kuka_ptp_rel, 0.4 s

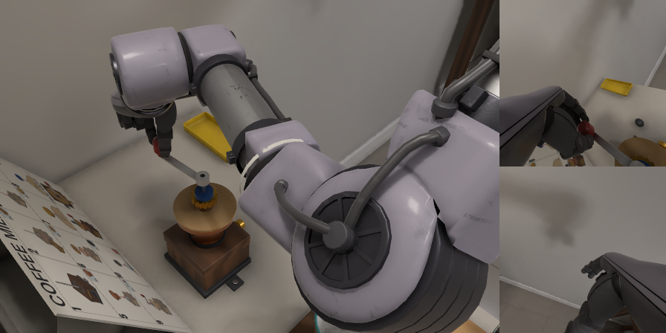R joints -43 117 121 20 -28 99, 487 -386 1169, 0 0 -100, 100 0 0, 96, tips 15 -12 123, 26 105 124, 5 106 125, -16 106 122, -40 102 103. L joints -13 44 105 43 -51 -1, 429 454 986, -1 0 -100, -98 19 1, 19, tips 15 -29 124, 22 -64 125, 5 -62 125, -12 -43 55, -28 -41 50. Torso joints 725. Base. Camera -80 621 1455, 60 -38 -70, -52 -85 2

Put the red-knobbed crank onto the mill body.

R: PTP_REL {A1 -0.02, A2 0.03, A3 -0.01, A4 -0.04, A5 0.01, A6 0.07}
L: PTP_REL {A1 0.54, A2 -1.48, A3 -1.37, A4 -0.41, A5 0.23, A6 -1.52}
L: GRIP(4.2)
